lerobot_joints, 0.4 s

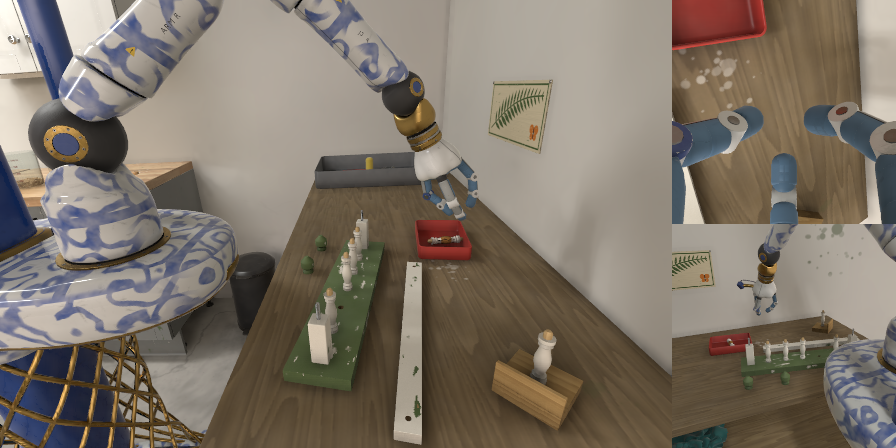R joints -20 41 0 93 -22 20 81, 655 174 152, 47 2 -88, 65 -68 33, 31, tips 0 -24 146, 21 11 146, -21 12 146. Torso joints 583. Base. Camera 448 -472 391, -6 92 -38, 100 4 -6
{"j1.pos": -19.5, "j2.pos": 41.0, "j3.pos": -0.2, "j4.pos": 93.1, "j5.pos": -22.0, "j6.pos": 20.3, "j7.pos": 81.2, "grip.pos": 22, "thumb_x.pos": 0.0, "thumb_y.pos": -23.7, "thumb_z.pos": 146.3, "index_x.pos": 20.6, "index_y.pos": 11.5, "index_z.pos": 146.4, "middle_x.pos": -20.7, "middle_y.pos": 12.0, "middle_z.pos": 146.3, "t1.pos": 582.6, "forward.pos": 0.0, "left.pos": 0.0, "turn_left.pos": 0.0}

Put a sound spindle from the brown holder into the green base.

{"j1.pos": 4.2, "j2.pos": 45.0, "j3.pos": 14.5, "j4.pos": 82.6, "j5.pos": -16.9, "j6.pos": 38.6, "j7.pos": 52.4, "grip.pos": 22, "thumb_x.pos": 0.0, "thumb_y.pos": -23.3, "thumb_z.pos": 146.2, "index_x.pos": 20.6, "index_y.pos": 11.6, "index_z.pos": 146.3, "middle_x.pos": -20.7, "middle_y.pos": 12.1, "middle_z.pos": 146.3, "t1.pos": 582.6, "forward.pos": -0.1, "left.pos": 0.0, "turn_left.pos": 0.0}
